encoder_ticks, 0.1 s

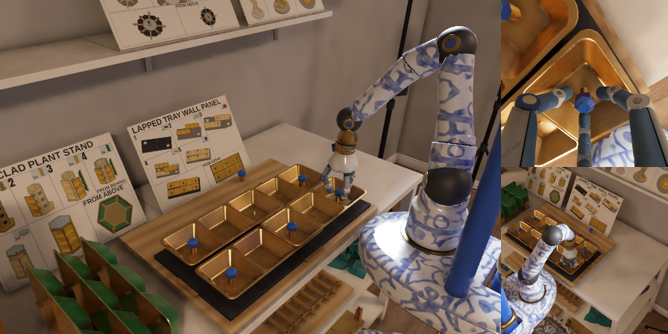R joints 62 24 65 135 -35 39 -172, 369 -23 81, 0 0 -100, -93 -36 0, 39, tips 0 -28 147, 24 14 146, -24 14 146. Torso joints 521. Base. Camera -181 977 810, 59 -63 -50, -72 -69 1
2752,2315,2782,3588,1655,2497,90,39,0,-28,147,24,14,146,-24,14,146,521,0,0,2048

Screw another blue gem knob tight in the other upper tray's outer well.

2750,2315,2781,3588,1656,2496,91,37,0,-26,147,23,13,147,-23,13,146,521,0,0,2048
